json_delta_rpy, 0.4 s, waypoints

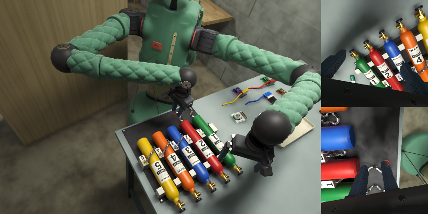R 562 181 82, 1 0 -100, -58 -81 0, 27. L 826 426 221, 0 0 -100, 0 -100 0, 110. Camera 1208 184 832, -65 -8 -76, -26 96 12

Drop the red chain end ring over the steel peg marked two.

{"right": {"position": {"x": -33.8, "y": -9.3, "z": -10.0}, "rotation": {"roll": 0.0, "pitch": 0.7, "yaw": 1.5}}, "left": {"position": {"x": 0.2, "y": 0.1, "z": 0.4}, "rotation": {"roll": 0.1, "pitch": -0.1, "yaw": 0.0}}}
